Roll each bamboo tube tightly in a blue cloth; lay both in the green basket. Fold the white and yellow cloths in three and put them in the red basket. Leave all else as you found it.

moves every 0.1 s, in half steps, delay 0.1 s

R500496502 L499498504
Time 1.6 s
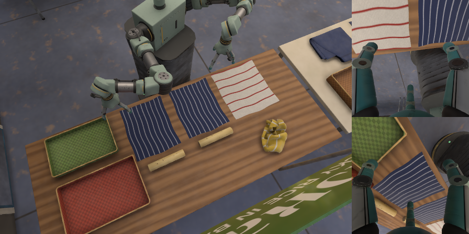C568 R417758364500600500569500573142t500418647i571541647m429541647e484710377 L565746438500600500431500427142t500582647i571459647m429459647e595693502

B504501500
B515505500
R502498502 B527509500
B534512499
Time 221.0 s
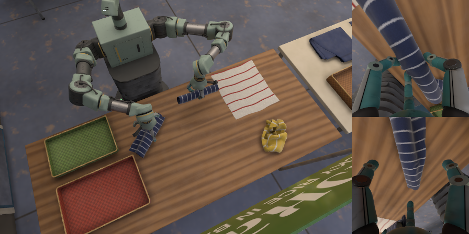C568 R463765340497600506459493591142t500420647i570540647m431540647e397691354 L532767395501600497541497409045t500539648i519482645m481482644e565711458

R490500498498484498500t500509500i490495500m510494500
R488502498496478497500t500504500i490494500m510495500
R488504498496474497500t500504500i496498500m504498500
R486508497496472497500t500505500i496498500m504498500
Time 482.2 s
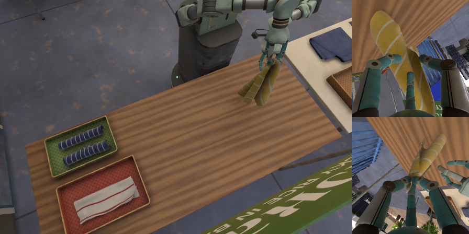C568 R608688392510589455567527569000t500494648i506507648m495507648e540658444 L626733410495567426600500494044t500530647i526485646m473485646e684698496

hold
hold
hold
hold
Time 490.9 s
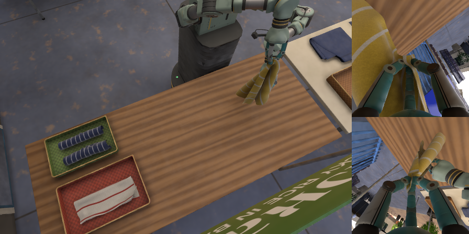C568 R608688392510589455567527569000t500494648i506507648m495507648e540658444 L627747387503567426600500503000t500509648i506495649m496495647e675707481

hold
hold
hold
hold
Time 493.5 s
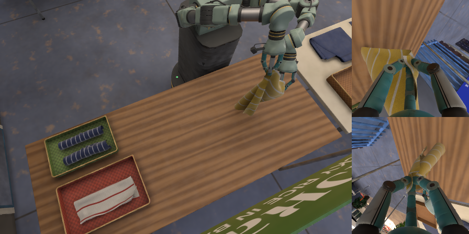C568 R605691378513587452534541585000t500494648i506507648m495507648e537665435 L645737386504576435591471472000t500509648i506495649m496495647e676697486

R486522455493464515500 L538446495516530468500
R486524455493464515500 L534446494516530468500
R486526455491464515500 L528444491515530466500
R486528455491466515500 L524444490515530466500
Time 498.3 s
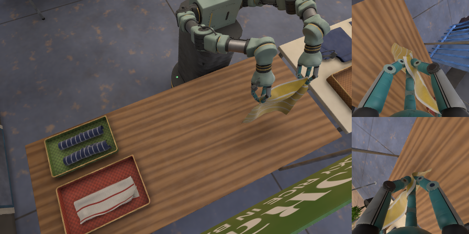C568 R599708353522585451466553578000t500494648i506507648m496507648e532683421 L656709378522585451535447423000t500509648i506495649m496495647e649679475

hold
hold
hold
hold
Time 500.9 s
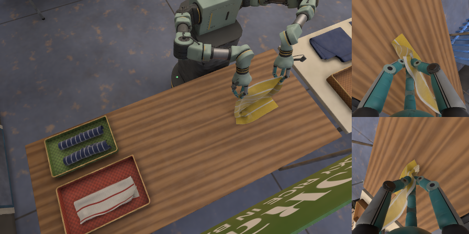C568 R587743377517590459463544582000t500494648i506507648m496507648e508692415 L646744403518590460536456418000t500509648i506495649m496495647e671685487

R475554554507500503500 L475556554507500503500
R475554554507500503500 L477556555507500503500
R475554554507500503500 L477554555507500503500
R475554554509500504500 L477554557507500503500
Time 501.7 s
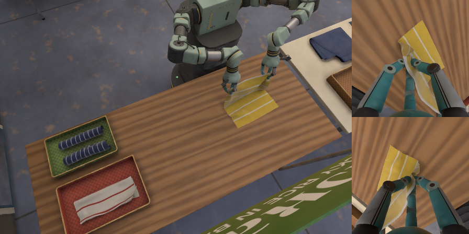C568 R580761394515593467462536585000t500494648i506507648m496507648e502697413 L638762420515593467538463415000t500509648i506495649m496495647e676691490

R475554554507500503500e495518495 L475556554507500503500
R475554556507500503500 L475554554506500503500
R475554556507498503500 L477556557506500503500
R475556556507498503500 L477556557507500503500
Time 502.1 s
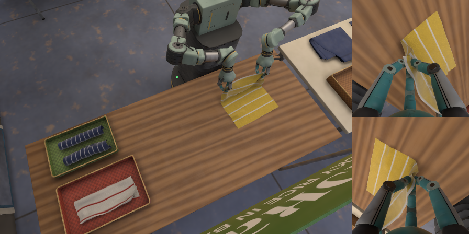C568 R576770402513595471461532587000t500494648i506507648m496507648e500700413 L635771428513595470538467414000t500509648i506495649m496495647e678695490

R475556554506500503500 L477556557507500503500
R475556554507500503500 L475554554507500503500
R475554554507500503500 L475554554507500503500
R475554554507500503500 L475554554507500503500
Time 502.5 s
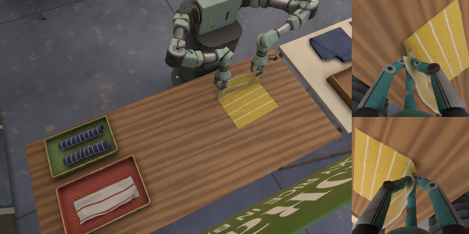C568 R572779410511596474461528587000t500494648i506507648m496507648e499704412 L631780437512596474539471412000t500509648i506495649m496495647e679700489

R475554556507500503500 L475554554507500503500
R475552554507500503500 L475552556509500504500e500532488
R476548552507500503500 L478548553507500503500
R479542549507500503500 L479542549507500503500
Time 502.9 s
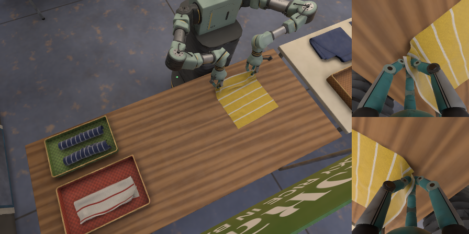C568 R569787418510597478460524588000t500494648i506507648m496507648e499708411 L628787444510597477539475412000t500509648i506495649m496495647e680705487

R482534541 L482534539
R486526532504500503500 L486526532
R490516520 L492516521
L496508511502500500500
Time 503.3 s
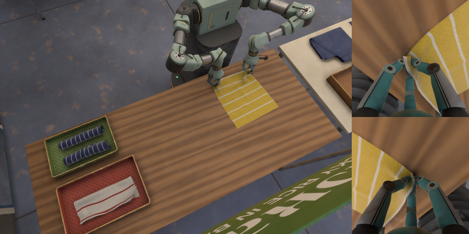C568 R566794425508598481460521589000t500494648i506507648m496507648e500712410 L625794451509598480540479411000t500509648i506495649m496495647e680709486

hold
hold
hold
L500496502
hold
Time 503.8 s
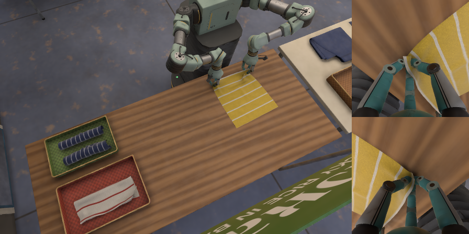C568 R565795426508598481460520589000t500494648i506507648m496507648e500713410 L624795452509598481540479411000t500509648i506495649m496495647e680710485

hold
R502496500 L500496500
hold
hold
R500498502
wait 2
R498500502 L505498507
R498500500 L508500510
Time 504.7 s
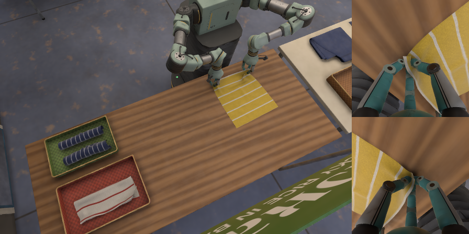C568 R565795426508598481460520589000t500494648i506507648m496507648e501713410 L624795452509598481540479411000t500509648i506495649m496495647e680710485

R498502500498500498500 L513500515498500502500
L513502515
R500500500 L510500512
L507500507500500500500
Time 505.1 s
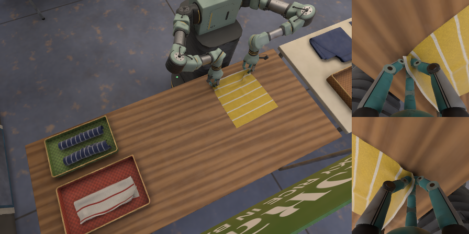C568 R565795425508598481460521589000t500494648i506507648m496507648e500714410 L626795453508598481540479411000t500509648i506495649m496495647e681710487

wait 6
L500500502
hold
hold
hold
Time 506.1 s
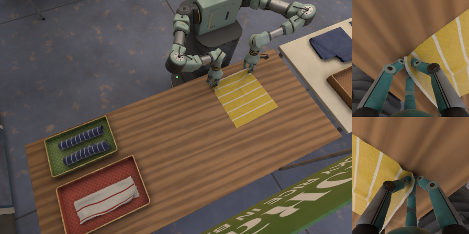C568 R565795425509598481460521589000t500494648i506507648m496507648e500714410 L627795454508598481540479411000t500509648i506495649m496495647e682711488

R497496506i477484482m522483482 L499496506m521514483
R496492509t500512491i486489488m514488488 L498492510t500487491i483512486m513510488
R493488515502500502500t500495497i502498496m497498496 L497488516502500500500t500503496i501501494m497500496
R492482519504500503500t500484499i513505499m485505499 L496484520t500514499i513494498m485493500
R492478521t500483499i515507500m483506500 L494480521504500501500t500515500i516492499m483492501
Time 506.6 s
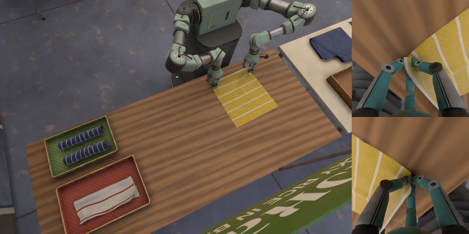C568 R564794426508598481460521589002t500490646i507505645m494506645e500713410 L627795455508598481540480411002t500511646i507495646m494495645e682710488

R492476521506500503500 L494476521504500503500t500512501m485492502
R492472521t500495500i506503501 L494472521506500503500t500504500i506497501m493497501
R494472519506500503500m498501500 L494470521506500503500m498499500
R495470515t500501500 L497470516
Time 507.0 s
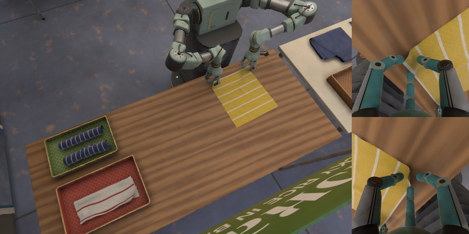C568 R563791429507598484459518590033t500475646i521512646m479512646e500710410 L626791458507598483540482410033t500525646i521488646m479488647e683708490

R498470512504500501500t500501500 L498470512504500503500
R499468506504500501500 L501470504504500501500
R500468500504502501500 L502468500504500501500
R503470496 L503470496e499476508
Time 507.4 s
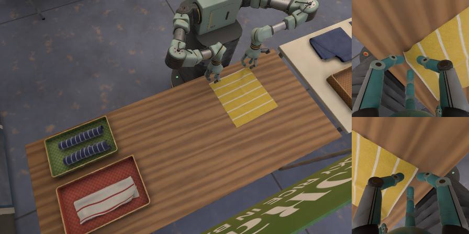C568 R563787431506599486459516590032t500476646i521512647m479512646e499706411 L626787460506599486540484410032t500524646i521488647m479488646e684705492

R503472494 L503472494e499478508
R503476493502500500500 L503476493502500500500e499484506
R503482493 L503482494e503486507
R503488494 L503488496
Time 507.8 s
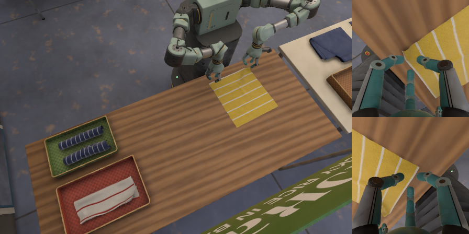C568 R563783430506599487460514590032t500476646i521512647m479512646e498703412 L626783459506599487540486410032t500524646i521488647m479488646e683702493

hold
L500496500
hold
hold
R506492489502498502500 L507492487502500502500
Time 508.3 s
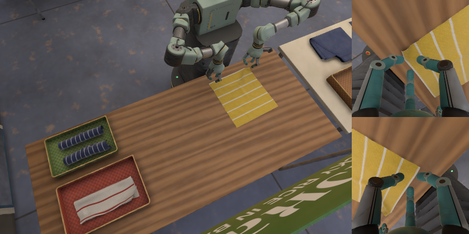C568 R564782429506599487460514590032t500476646i521512647m479512646e498702412 L626782458506599487540486410032t500524646i521488647m479488646e683701493

R513486472 L513486472502498502500
R524482448504498503500 L524480450504498503500
R531482431506498503500 L531480435504496503500
R538486418507496503500 L537484422506496503500
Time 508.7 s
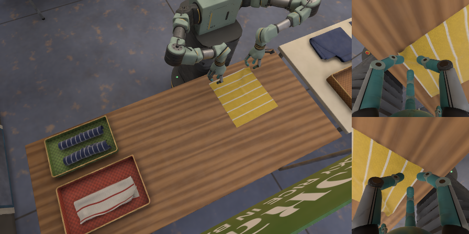C568 R566780424505599489459512590032t500476646i521512647m479512646e498702412 L629780453505599489541488410032t500524646i521488647m479488646e683700494

R541492410507496503500 L541492414507496503500
R545500405507496503500 L543500411507498503500
R547506403507498503500 L544506409507498503500
R547510401507498503500 L546510407507498503500
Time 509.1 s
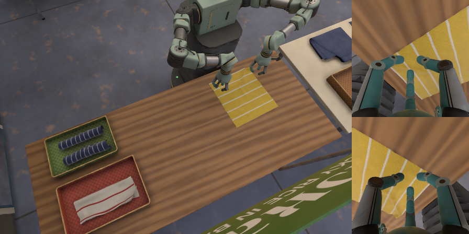C568 R573779410503600493457507590032t500476646i521512647m479512646e502704411 L635779440503600493543492410032t500524646i521488647m479488646e682701492

R547512403506498503500 L546512407507498503500
R545516405506498503500 L544518409506498503500
R542522406504498503500 L541522410506498503500
R539526414504498501500 L538526418504496503500
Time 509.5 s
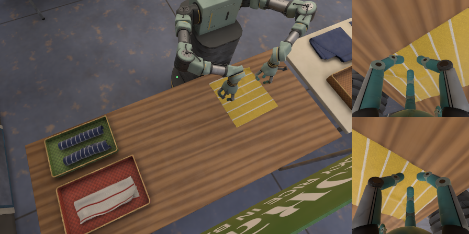C568 R579782396501600497456503590032t500476646i521512647m479512646e510709410 L641781427501600497544497410032t500524646i521488647m479488646e678704486

R535528423504498501500 L534528427
R528526438 L527526442502498500500
R523520453502498500500 L522520457
R513512472 L513512476
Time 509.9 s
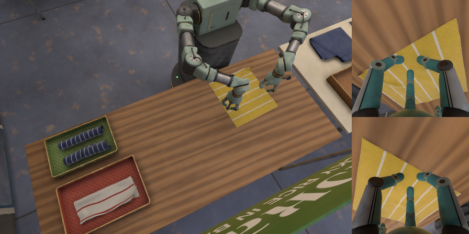C568 R586787382500600500455500589032t500476646i521512647m479512646e520715409 L647787414500600500545500411032t500524646i521488647m479488646e673709479

L506504489
hold
hold
hold
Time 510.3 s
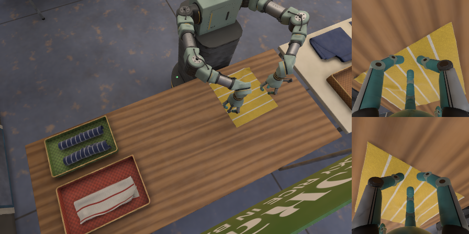C568 R587788379500600501454499589032t500476646i521512647m479512646e523718409 L649788411500600500545500411032t500524646i521488647m479488646e671711476

R502508502498500500500 L502508502
R504518501 L506520503500498500500
R504528501 L506528503
R504530501 L506532503
R502532502e514518501 L504532503
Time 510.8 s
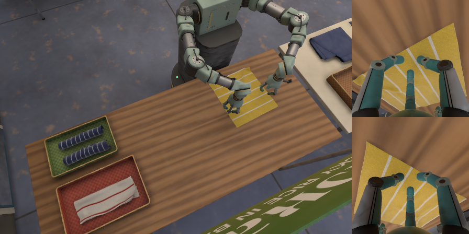C568 R587790379500600500454500589032t500476646i521512647m479512646e524719409 L649790411500600500546500411032t500524646i521488647m479488646e671713476

R502530502e514520501 L501530504
R499522504 L499522504
hold
hold
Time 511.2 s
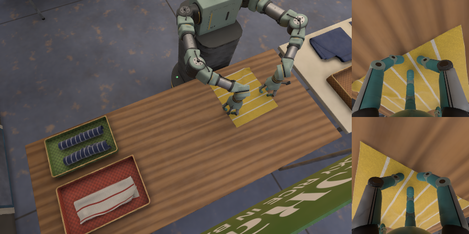C568 R588796379500600500454500589032t500476646i521512647m479512646e525722409 L650796411500600500546500411032t500524646i521488647m479488646e671716476

hold
hold
R500498502 L500500502
R500500502 L500502502
R500502502 L500504502
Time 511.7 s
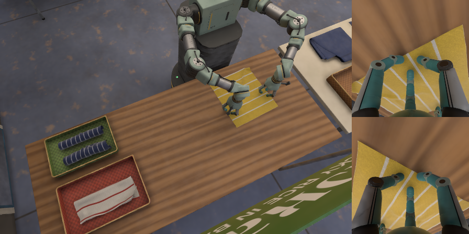C568 R588796379500600500454500589032t500476646i521512647m479512646e525722409 L650796411500600500546500411032t500524646i521488647m479488646e671716476

R500504502 L499504504
R500504502 L499504504
R500504502 L499504504
R500504502
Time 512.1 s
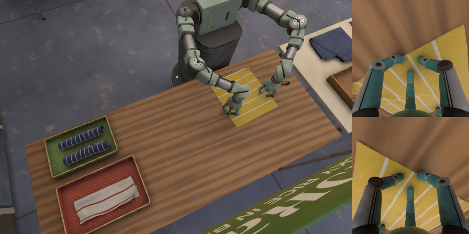C568 R588797379500600500454500589032t500476646i521512647m479512646e525723409 L650797411500600500546500411032t500524646i521488646m479488646e671717476

R500506502
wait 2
Rt500504500i497498500m503499500 Lt500496500i497502500m503502500
R498504502i496498500m503498500 Lt500495500i496502500m504502500
Rt500504500m503498500 Lm504502500
